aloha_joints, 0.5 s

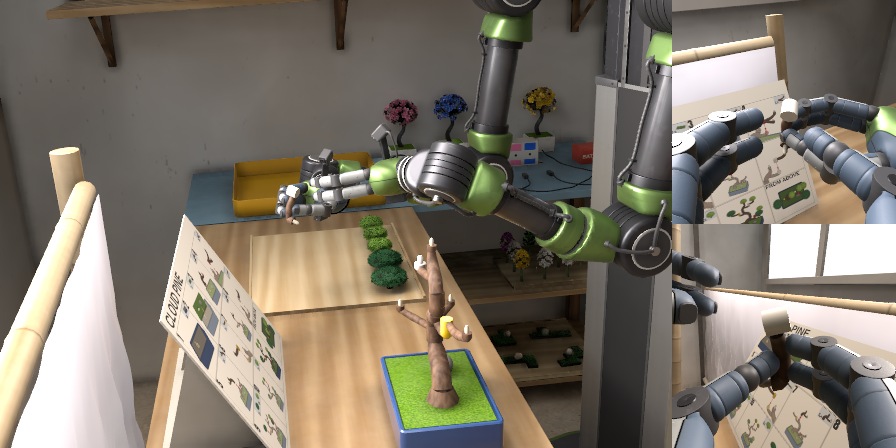R joints 13 1 101 90 -90 0, 596 -119 285, 78 61 14, 58 -79 17, 4, tips 0 -12 144, 12 9 146, -12 9 146. L joints -13 4 118 67 -82 35, 555 -65 327, 71 -67 -19, -70 -69 -17, 30, tips 0 24 145, 12 -23 147, -12 -23 147. Torso joints 603. Base. Camera 1070 1118 734, -38 -86 -34, -90 43 -6
[-0.233, 0.065, 2.061, 1.178, -1.432, 0.614, 0.23, 0.000, 0.024, 0.145, 0.012, -0.023, 0.147, -0.012, -0.023, 0.147, 0.230, 0.026, 1.759, 1.569, -1.575, -0.007, 0.03, 0.000, -0.012, 0.144, 0.012, 0.009, 0.146, -0.012, 0.009, 0.146, 0.603, 0.000, 0.000, 0.000]

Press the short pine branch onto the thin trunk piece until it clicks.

[-0.250, 0.081, 2.036, 1.167, -1.416, 0.609, 0.24, 0.000, 0.024, 0.145, 0.012, -0.023, 0.146, -0.012, -0.023, 0.146, 0.221, 0.032, 1.743, 1.592, -1.572, -0.001, 0.00, 0.000, -0.002, 0.139, 0.012, 0.000, 0.142, -0.012, 0.000, 0.142, 0.603, 0.000, 0.000, 0.000]
